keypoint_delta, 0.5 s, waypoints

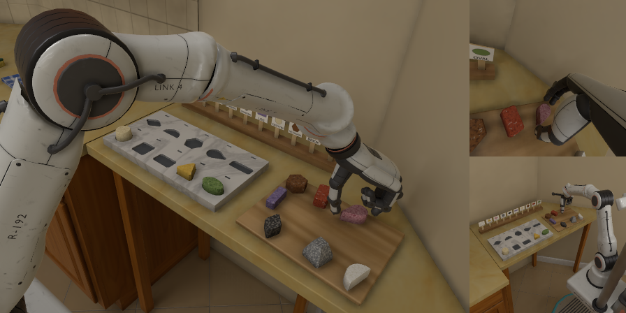R 299 550 586, 0 100 -1, 99 0 12, 69, tips 22 22 177, 33 112 178, 9 112 178, -14 58 93, -31 55 85. Base. Camera 604, 2 58 81, 100 -4 0

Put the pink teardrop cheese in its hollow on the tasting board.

R500513499518500503484500500t500508500i500491500m500491500r500500500l501499499 B500500500
